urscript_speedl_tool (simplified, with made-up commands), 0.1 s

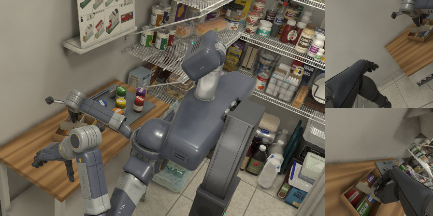R -223 959 1224, 0 100 10, -7 -10 99, 0, tips 15 39 123, 24 53 125, 6 53 125, -10 43 56, -22 41 51. L -188 829 787, 0 100 0, 87 0 -50, 96, tips 15 12 123, 21 -106 124, 4 -106 125, -13 -107 122, -28 -104 102. Base. Camera 1070, 10 56 82, 98 -18 0

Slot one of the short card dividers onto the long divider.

right: speedl(in_tool([0.000, -0.002, 0.008, 0.00, -0.07, 0.64]), a=5)
right: rq_move(255)
right: set_thumb([-0.013, 0.002, 0.003])
right: set_index([0.000, 0.000, 0.000])
right: set_middle([0.000, 0.000, 0.000])
right: set_ring([0.000, 0.000, 0.000])
right: set_little([0.000, 0.000, 0.000])
left: speedl(in_tool([0.000, 0.000, 0.000, 0.00, 0.00, 0.00]), a=5)
left: rq_move(0)
left: set_thumb([0.000, 0.000, 0.000])
left: set_index([0.000, 0.000, 0.000])
left: set_middle([0.000, 0.000, 0.000])
left: set_ring([0.000, 0.000, 0.000])
left: set_little([0.000, 0.000, 0.000])
set_base([0.000, 0.000, 0.00])
